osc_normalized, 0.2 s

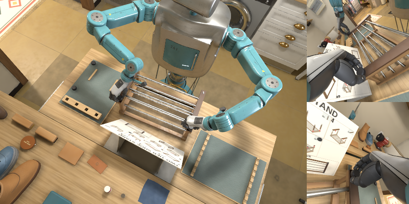R 511 -198 203, 1 1 -100, 83 -56 0, 22, tips 15 28 124, 23 65 125, 7 65 125. L 511 202 206, 0 1 -100, -10 99 1, 24, tips 15 -27 124, 24 -65 125, 6 -66 125. Base. Camera 950 121 1271, -41 -12 -90, -39 92 5

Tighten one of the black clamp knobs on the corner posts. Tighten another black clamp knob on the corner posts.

[-0.001, 0.002, 0.000, -0.002, 0.000, -0.646, 0.85, -0.005, -0.021, 0.007, 0.002, 0.007, 0.000, -0.004, 0.014, 0.008, 0.001, -0.002, -0.002, -0.002, 0.002, -0.652, 0.83, 0.000, -0.008, -0.001, 0.000, 0.000, 0.000, 0.000, 0.000, 0.000, 0.000, 0.000, 0.000]
